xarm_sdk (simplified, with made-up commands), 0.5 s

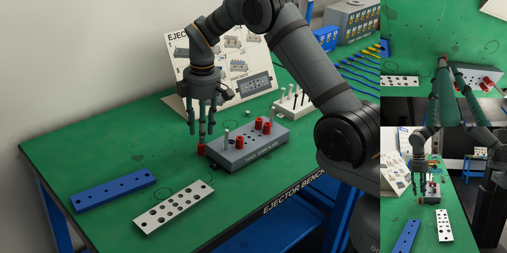R 73 -586 77, -1 1 -100, -61 -79 0, 44. Base. Camera 681 104 722, -52 -64 -56, -78 63 0
arm.set_servo_cartesian([73.0, -586.5, 77.1, -179.8, 0.9, -37.9])
arm.set_gripper_position(294)
base.move(0.0, 0.0, 0.0)

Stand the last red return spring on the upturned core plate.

arm.set_servo_cartesian([72.6, -587.6, 72.1, -179.9, 0.4, -38.0])
